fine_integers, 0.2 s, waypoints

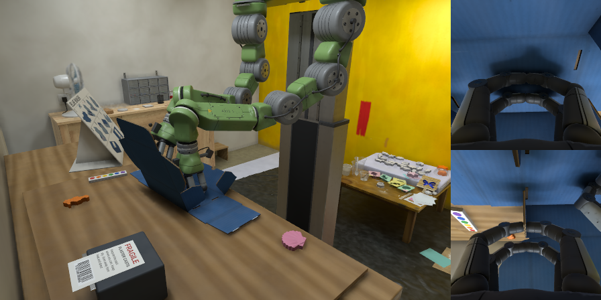R 615 -81 84, 62 7 -78, -10 99 1, 0, tips 19 -7 131, 18 6 131, -18 5 129, -18 -5 129. L 549 48 8, 1 0 -100, -2 100 -1, 0, tips 18 7 126, 18 -6 126, -18 -6 127, -18 6 127. Base. Camera 946 735 442, -58 -74 -34, -78 62 -2
61476,-8137,8372,-1237,24664,539,0,1863,-734,13055,1842,630,13076,-1842,507,12942,-1842,-511,12909,54919,4767,793,-259,31270,-79,0,1842,681,12610,1842,-594,12610,-1842,-647,12665,-1842,633,12656,0,0,0

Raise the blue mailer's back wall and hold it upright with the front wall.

59661,-8414,6923,-1216,23647,518,0,1857,779,11889,1842,-1794,11108,-1842,-1801,11136,-1842,1748,11193,54440,4953,-892,-319,31434,-3,0,1845,851,12914,1842,-716,12915,-1842,-592,12829,-1842,626,12875,-8,0,4
